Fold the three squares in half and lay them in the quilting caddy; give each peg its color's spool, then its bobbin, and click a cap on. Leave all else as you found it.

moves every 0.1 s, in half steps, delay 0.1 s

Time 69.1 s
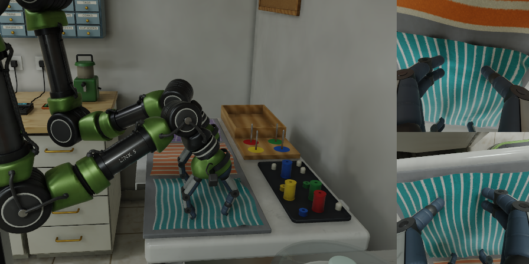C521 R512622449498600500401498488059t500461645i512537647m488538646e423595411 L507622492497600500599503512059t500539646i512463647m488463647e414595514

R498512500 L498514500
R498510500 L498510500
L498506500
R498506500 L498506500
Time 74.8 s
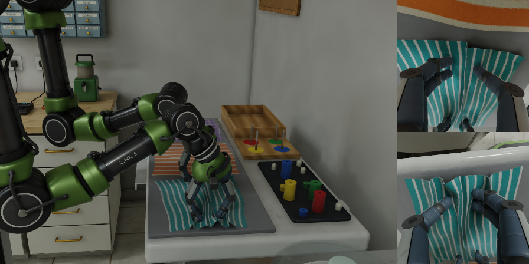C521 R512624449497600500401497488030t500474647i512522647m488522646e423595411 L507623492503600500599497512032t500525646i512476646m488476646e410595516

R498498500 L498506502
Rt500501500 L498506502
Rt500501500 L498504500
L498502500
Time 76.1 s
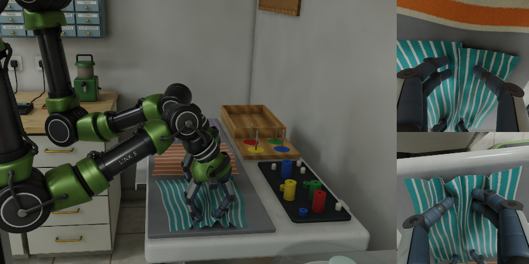C521 R512624449497600500401497488028t500477646i512522647m488522646e423595412 L510624492503600501599497512035t500525646i512470648m488476646e413595515

L514504501i500511499
L510502501500500500500i500512498
L506500500500500504500i500512498
L502498500500500506500i500510498
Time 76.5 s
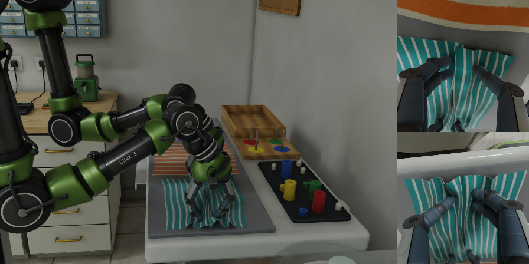C521 R512624449497600500401497488028t500477646i512522647m488522646e423595412 L512624493502600501599498512032t500525646i512477647m488476646e415595514

L498494500498500506500i500503499
Li500496500
L498496500500500502500i500494501
hold
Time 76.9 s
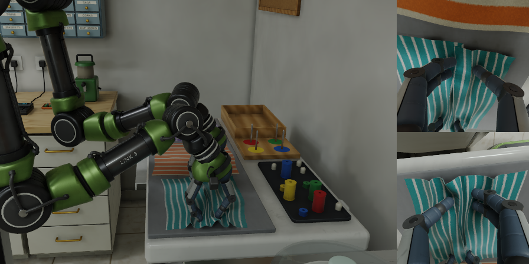C521 R512624449497600500401497488028t500477646i512522647m488522646e423595411 L512624493499600500599501512030t500525646i512481646m488476646e417594514

L498498500
hold
Li500499500
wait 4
R498500500 L494490500498500502500t500498499i500501500
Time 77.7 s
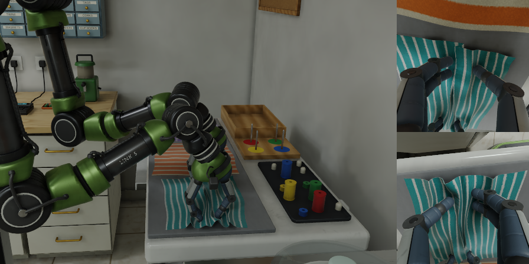C521 R512624449497600500401497488028t500477646i512522647m488522646e423595411 L512623493498600500599501512032t500525646i512476647m488476646e417594514

L490484499t500493498i500505499m500504499
L486480499t500496500i500503500m500503500
R498500500 L482484499t500494498i500504499m500504499
L482492499t500485494i500512496m500512496
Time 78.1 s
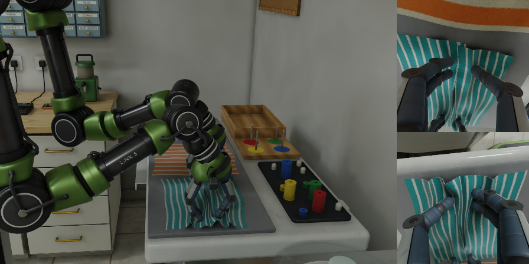C521 R512624449497600500401497488028t500477646i512522647m488522646e423595411 L511622493498600499599502512025t500521645i512479646m488478646e417594514

L484500499t500500501i500500501m500501500
L490510499t500491497i500507498m500507498
L494516500t500507504i500497503m500497503
L496518500i500498501
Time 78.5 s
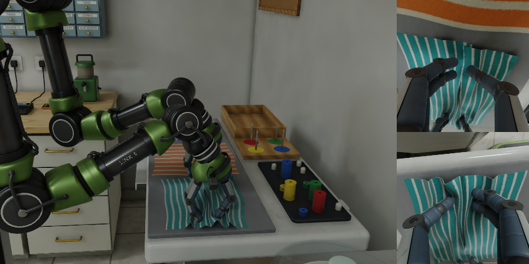C521 R512624449497600500401497488028t500477646i512522647m488522646e423595411 L509621492498600499599502512014t500514643i512484645m488483645e415595514

L498516500
L498512500t500503501
L500508500
hold
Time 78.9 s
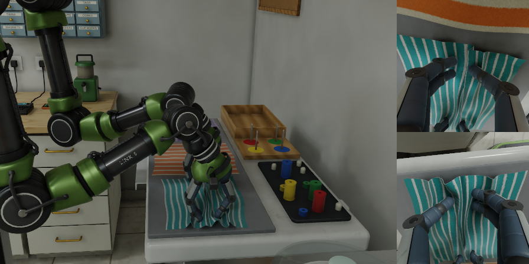C521 R512624449497600500401497488028t500477646i512522647m488522646e423595411 L509624492498600499599503512019t500518645i512482646m488482647e414595515

Rt500504500i500496500m500496500 L498504500t500499500i500502500m500503499
Rt500508497i500494498m500495498 L496504500t500494498i500505498m500506498
Rt500503500i500496500m500497500 L492504500t500486494i500512496m500513495
Rt500504500i500495500m500496500 L490504499t500475488i500519492m500520492
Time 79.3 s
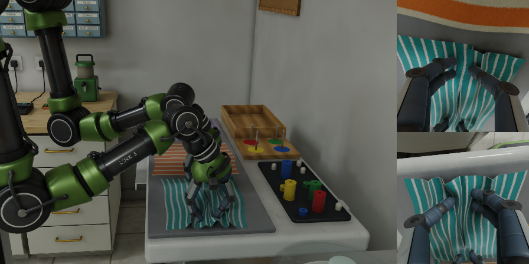C521 R512624449497600500401497488022t500480645i512519647m488520646e423595411 L509624492498600499599502512016t500516645i512483646m488484646e414595515

L490502499t500475486i500520491m500520491
Rt500504500i500495500m500496500 L490498497t500479487i500518491m500518491
Rt500504500i500495500m500496500 L490498497t500484490i500516493m500516493
Rt500504500i500495500m500496500 L490498499t500486492m500515493
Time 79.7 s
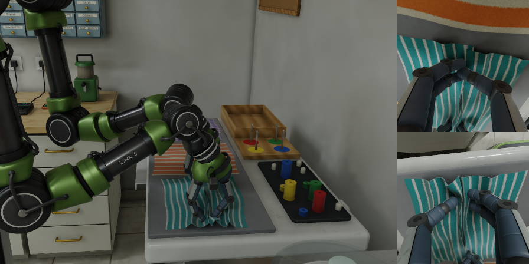C521 R512624449497600500401497488014t500484645i512515647m488516646e423595411 L508625492498600499599502512000t500499637i512496641m488497641e413595515

Rt500504500i500495500m500496500 L492498500t500511509i500495505m500495505
Rt500504500i500495500m500496500 L492498500t500510508i500495505m500496505
Rt500504500i500495500m500496500 Lt500508507i500497504m500497504
Rt500504500i500495500m500496500 Lt500503504i500501502m500501502
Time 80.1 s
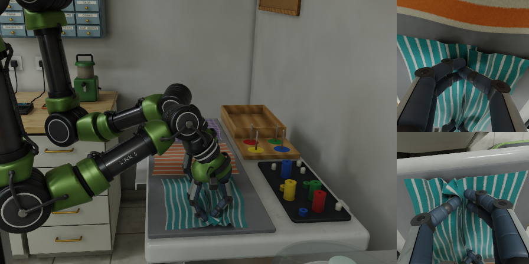C521 R512624449497600500401497488005t500489645i512509647m488512646e423595411 L506625492498600499599502512000t500502642i512495645m488495645e412595515

Rt500504500i500494499m500496500 Lt500498502i500503501m500503501
Rt500505500i500494499m500495500 Lt500497501i500504501m500504501
Rt500506500i500494499m500495500 Lt500496500i500503500m500503500
Rt500501499i500494499m500494499 Lt500484492i500512494m500513494
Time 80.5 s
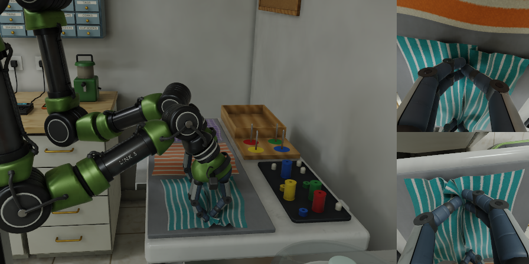C521 R512624449497600500401497488000t500491646i512506647m488509647e423595411 L506624492498600499599502512000t500506646i512496647m488496647e412595515

Ri500498499m500493499 Lt500472482i500522487m500523487
Rm500492499 Lt500467475i500528482m500528482
Rt500505498i500496498m500497498 Lt500470477i500527484
Rt500518492i500486494m500488494 Lt500474480i500524485
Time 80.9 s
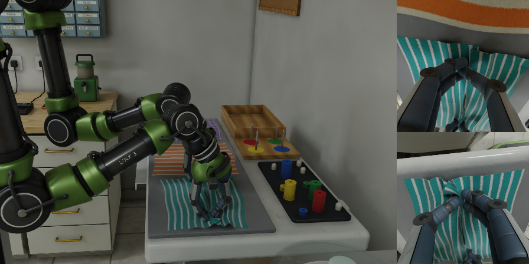C521 R512624449497600500401497488000t500489647i512505648m488506648e423595411 L506625492498600499599503512000t500498643i512500645m488501645e412595515

Rt500530483i500477488m500479488 Lt500481486i500516490m500517490
Rt500536476i500470482m500472483 Lt500483487m500514491
hold
hold
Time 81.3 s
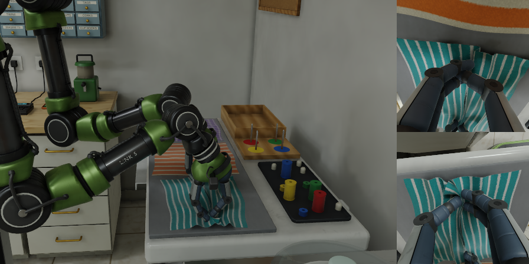C521 R512624449497600500401497488000t500490646i512505647m488506647e423595411 L506625492498600499599502512000t500491638i512509641m488509641e412595515

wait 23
L498492500
L498484500500502502500t500483487
L500476500t500491494i500506496m500507496
L500472500t500504502i500495502m500495502
L498470500t500523507i500479505m500479505
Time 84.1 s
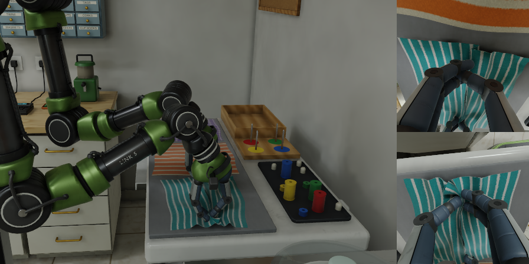C521 R512624449497600500401497488000t500490646i512505647m488506647e423595411 L506622492497600499599503511000t500492639i512507642m488507642e413595515

L496468500t500515507i500487505m500487505
L490474499500500506500t500522507i500480505m500480505
L482482499499500510500t500517507i500486506m500485506
L466488500499500510500t500526506i500477505m500477505
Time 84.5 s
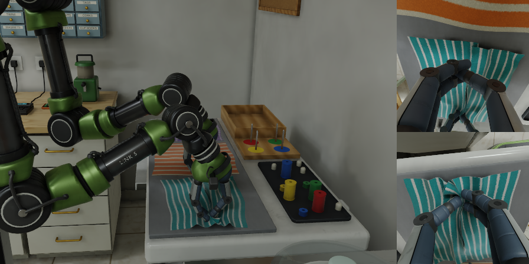C521 R512624449497600500401497488000t500490646i512505647m488506647e423595411 L505618492495600499599505511000t500494638i512504641m488504641e414595514

L450492503t500528506i500475506m500472506
L434494504t500529507
L426496504t500530508i500473508m500473508
L420498502i500475508m500477507
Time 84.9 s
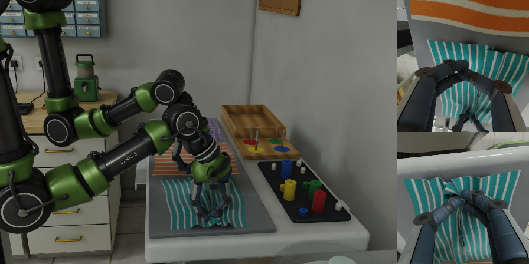C521 R512624449497600500401497488000t500490646i512505647m488506647e423595411 L497617492492600499599508511002t500509641i512492644m488489644e411595515

L420502502i500489502
L424510504t500503500i500496500
L432518504m500499500
L446526503t500499501
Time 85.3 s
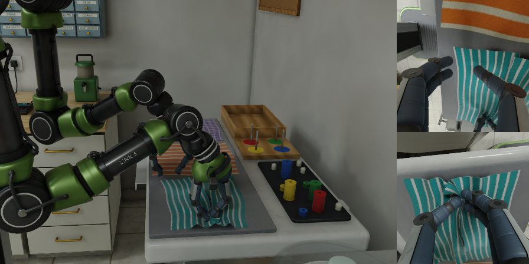C521 R512624449497600500401497488000t500490646i512505647m488506647e423595411 L484617493492600499599508511032t500526644i512476647m488476648e399595519

L462530500
L478530501
L490526499i500501500m500501499
L496518500
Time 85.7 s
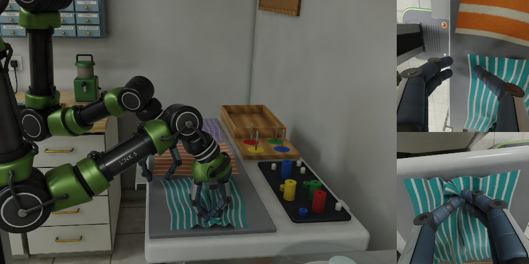C521 R512624449497600500401497488000t500490646i512505647m488506647e423595411 L478623493492600499599508511031t500525645i512476647m488476647e391595523

L496510500
L494506500
L488504499
L484502499
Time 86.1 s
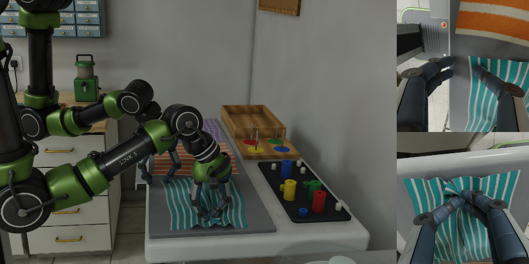C521 R512624449497600500401497488000t500490646i512505647m488506647e423595411 L478624493492600499599508511030t500525645i512477647m488477647e390594524

L478502499t500499500
L476502499
L474502499t500498500
L474502501t500498500
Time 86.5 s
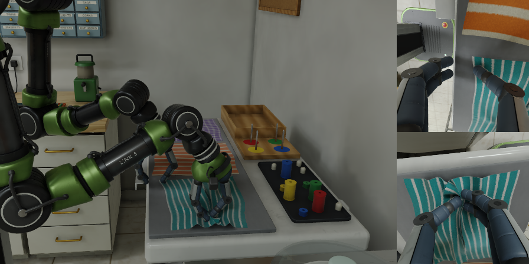C521 R512624449497600500401497488000t500490646i512505647m488506647e423595411 L475624493492600499599508511031t500525646i512477647m488477647e388594525

L474502499
L474502499t500498500
L474502499t500497500
L478502499
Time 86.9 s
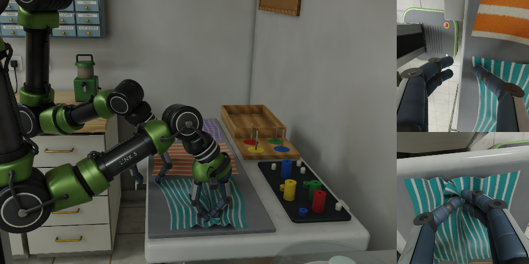C521 R512624449497600500401497488000t500490646i512505647m488506647e423595411 L471624493492600499599508511031t500525646i512477647m488477647e384593527

L480502499
L486498499
L490494499
L494486502t500497499
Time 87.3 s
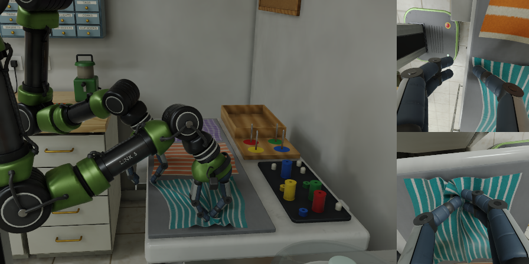C521 R512624449497600500401497488000t500490646i512505647m488506647e423595412 L469624492492600499599508511030t500524646i512477647m488477647e383593528

L496478500
L498480500t500501500
hold
hold
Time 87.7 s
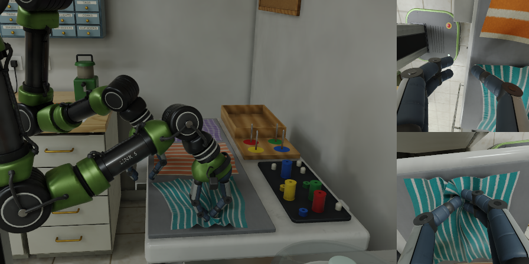C521 R512624449497600500401497488000t500490646i512505647m488506647e423595412 L469621493492600499599508511028t500522645i512477647m488477647e383593528

hold
Lt500501500
hold
L504496500t500502500i500498500m500498500
L510490499t500502500
L524484499t500504500i500496500m500496500
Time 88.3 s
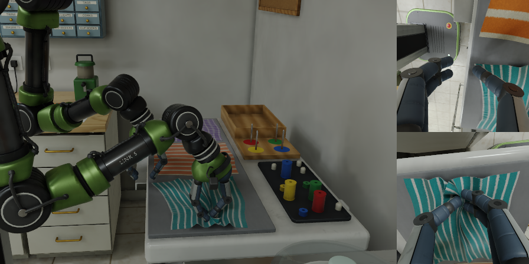C521 R512624449497600500401497488000t500490646i512505647m488506647e423595412 L469620493492600499599508511032t500525646i512476647m488476647e384593527

L538480498500500498500
L554482497t500505500i500495500m500495500
L568488496500498496500
L578494496502498496500t500505500i500495500m500495500
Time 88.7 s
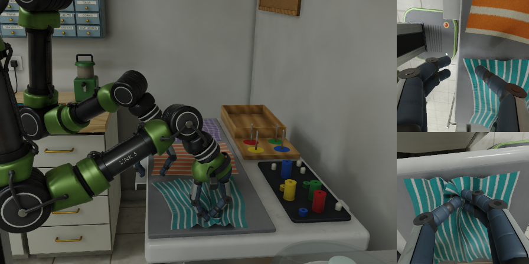C521 R512624449497600500401497488000t500490646i512505647m488506647e423595412 L476618492492600499599508511040t500529646i512472647m488472647e389594524

L584496497502498494500
L584500497502500494500t500505500i500495500m500495500
L584504499500500494500
L578508498500500494500t500505500i500495500m500495500
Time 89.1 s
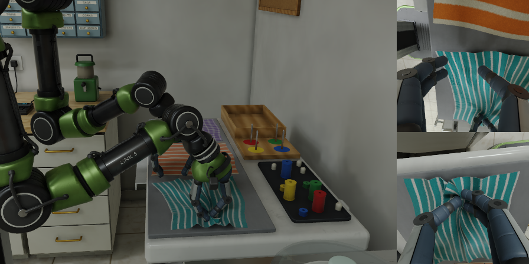C521 R512624449497600500401497488000t500490646i512505647m488506647e423595411 L490618492495600500599505512049t500534646i512467647m488467647e400595519

L572510498
L556512497500500496500
L542512498500500496500
L524514499
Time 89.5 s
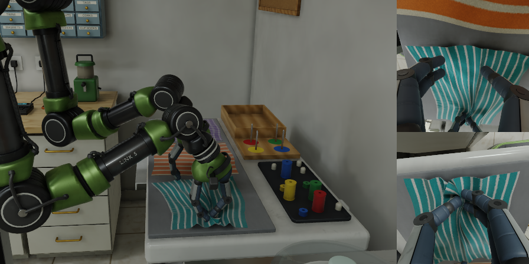C521 R512624449497600500401497488000t500490646i512505647m488506647e423595411 L502619492497600500599503512057t500538646i512464647m488464647e410595516

L512518501
L504520500
L500520500
L498516500
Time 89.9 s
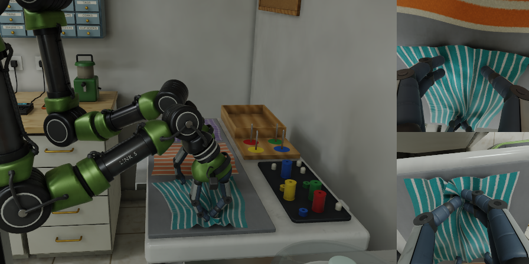C521 R512624449497600500401497488000t500490646i512505647m488506647e423595411 L504623492498600500599502512057t500538646i512463647m488464647e411595515

L498512500
L498508500
L498506500
hold
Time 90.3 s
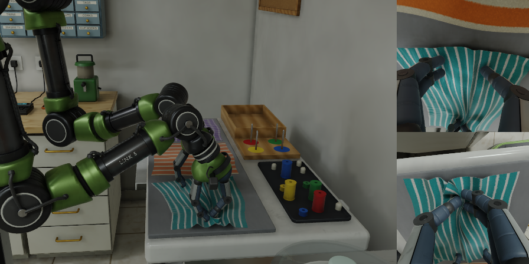C521 R512624449497600500401497488000t500490646i512505647m488506647e423595411 L505624492498600500599502512057t500537645i512463647m488464647e410595515

hold
L494506500t500497500i500503500m500503500
Lt500489499i500509499m500508499
L490506499t500477494i500518496m500517496
L488506499t500465488i500527493m500525493
L488504499t500467487i500526492m500525493
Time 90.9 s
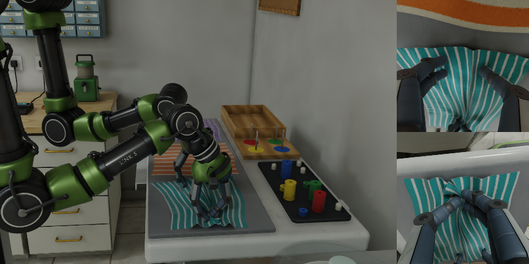C521 R512624449497600500401497488000t500490646i512505647m488506647e423595411 L504624492499600500599501512043t500531644i512470646m488471646e410595516

L490500497500500502500t500481492i500518495
L492498498t500499501i500504500m500503500
L492498500t500514508i500492504m500491504
L492498500t500522510i500485506m500484506
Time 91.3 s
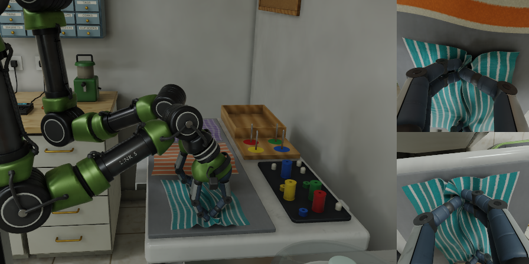C521 R512624449497600500401497488000t500490646i512505647m488506647e423595411 L503625491498600500599502512000t500503635i512490641m488491640e409595516

L492500500t500518508i500487505m500487505
L492500500
L492502500t500505502i500497501m500497501
L492504500500500502500t500499501i500502500m500502500
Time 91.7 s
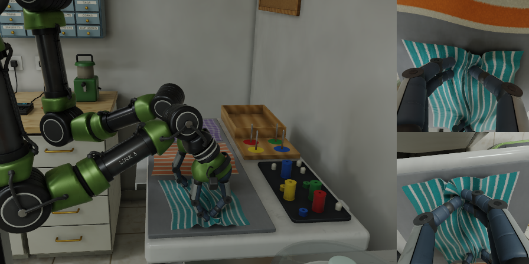C521 R512624449497600500401497488000t500490646i512505647m488506647e423595411 L502625491498600500599502512023t500519644i512480646m488479646e408595516

L492504500t500492498i500508498m500507498
L490504499t500481493i500516495m500515495
L488504499t500471485i500523491m500523491
L490502497t500474486i500521491m500521492
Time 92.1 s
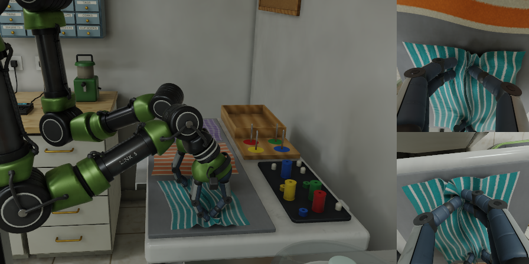C521 R512624449497600500401497488000t500490646i512505647m488506647e423595411 L501625491497600500599503512012t500514642i512486644m488484644e408595516

L492498498t500484492i500515494
L492498498t500487494i500513495m500512496
L492498500t500485492i500515494m500514495
L490500499t500483491i500516493m500515494
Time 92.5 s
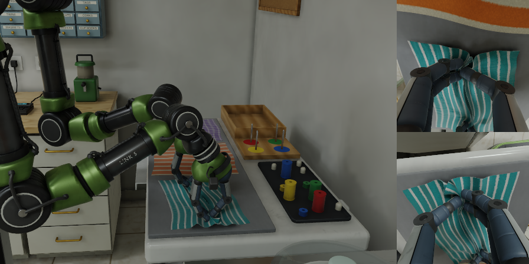C521 R512624449497600500401497488000t500490646i512505647m488506647e423595411 L500625491497600500599503512000t500504639i512492643m488493642e407595517

L490500499t500482490i500518492m500516493
L490500499t500480489i500519491m500517492
L492500500t500480487m500518491
L492500500t500479487i500520490
